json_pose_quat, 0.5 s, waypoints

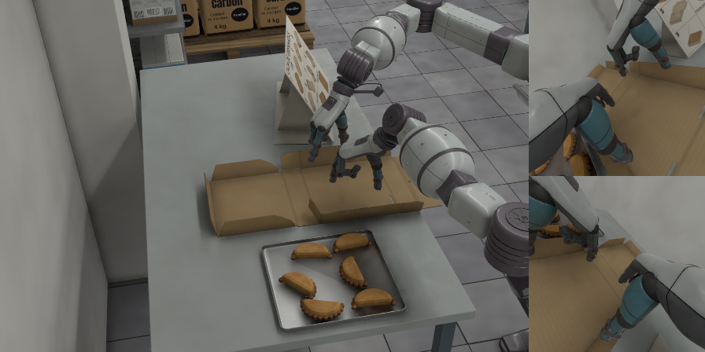R 750 -244 95, 2 -1 -100, 89 45 1, 73, tips 21 -8 153, 22 118 156, 9 54 93. L 710 -86 87, 1 -1 -100, -89 46 -2, 71, tips 21 5 153, 22 -120 155, 8 -54 92. Base. Camera 1153 1310 1195, -11 -79 -60, -98 17 -5
{"right": {"position": [0.750, -0.244, 0.095], "rotation": [0.008, 0.524, 0.851, 0.001], "gripper": 0.073, "thumb": [0.021, -0.008, 0.153], "index": [0.022, 0.118, 0.156], "middle": [0.009, 0.054, 0.093]}, "left": {"position": [0.710, -0.086, 0.087], "rotation": [0.005, -0.522, 0.853, -0.006], "gripper": 0.071, "thumb": [0.021, 0.005, 0.153], "index": [0.022, -0.120, 0.155], "middle": [0.008, -0.054, 0.092]}, "base": [0.000, 0.000, 0.000]}

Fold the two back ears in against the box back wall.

{"right": {"position": [0.871, -0.278, 0.101], "rotation": [0.075, 0.498, 0.864, -0.001], "thumb": [0.021, -0.007, 0.153], "index": [0.021, 0.123, 0.154]}, "left": {"position": [0.692, -0.086, 0.049], "rotation": [0.000, -0.523, 0.852, -0.001], "gripper": 0.072, "thumb": [0.022, 0.005, 0.153], "index": [0.022, -0.121, 0.155], "middle": [0.008, -0.054, 0.093]}}
